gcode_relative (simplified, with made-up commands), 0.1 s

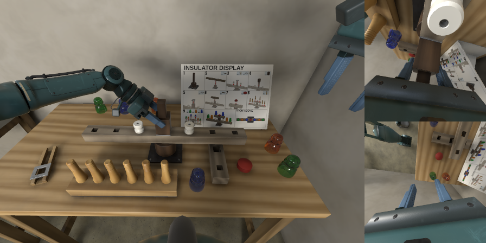R 371 -298 377, 1 1 -100, 94 35 1, 48. L 557 72 170, -2 -69 -73, 100 -2 -2, 52. Base. Head 0 40. Camera 113 0 531, 77 0 -64, 0 -100 0

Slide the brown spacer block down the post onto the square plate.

T2 G91 G1 X0.0 Y0.0 Z0.0 A0.0 B0.0 C0.0 S45.7
